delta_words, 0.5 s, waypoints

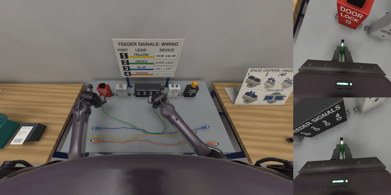R 63 642 396, -1 89 45, 95 15 -28, 13. L -332 644 399, -11 91 40, 96 0 27, 13. Base. Head 0 55. Camera 724, 0 82 57, 100 0 0

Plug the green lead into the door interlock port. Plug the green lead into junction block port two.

R left 82 down 22 away 39 ccw 15 tipleft 2 close 13 L left 12 down 25 away 42 cw 15 close 13 B499500500 E499500
